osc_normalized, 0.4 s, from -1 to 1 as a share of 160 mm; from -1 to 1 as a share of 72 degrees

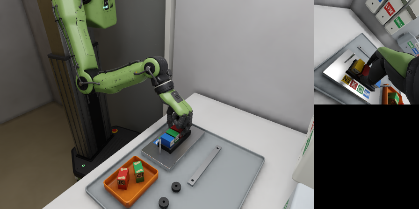R 560 -298 66, -2 -16 -99, 97 -23 1, 22, tips 15 21 124, 15 71 125, 6 45 63, -10 44 56. Camera 708 -832 537, -32 76 -56, 92 39 0

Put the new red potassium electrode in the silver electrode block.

[0.000, 0.000, 0.000, 0.000, 0.000, 0.000, 0.35, -0.001, -0.090, 0.008, -0.002, 0.090, 0.007, 0.000, -0.003, 0.016, 0.000, -0.006, 0.013]
